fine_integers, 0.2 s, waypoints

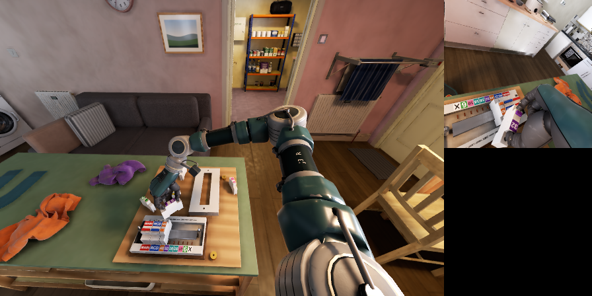R 472 -96 987, -6 0 -100, 0 100 0, 23, tips 15 20 124, 15 71 125, 7 45 62, -10 43 56, -22 42 51. Base. Camera 121 -59 1480, 61 -49 -63, -63 -78 0
47190,-9626,98742,-4,-30788,-17,2328,1496,1983,12436,1499,7115,12538,655,4509,6228,-993,4307,5562,-2198,4206,5061,0,0,0

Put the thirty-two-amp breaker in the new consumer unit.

45961,-8395,98394,4813,-30406,118,830,1684,4335,11849,1829,4743,11824,656,4511,6219,-1005,4330,5551,-2161,4207,5051,0,5,-1
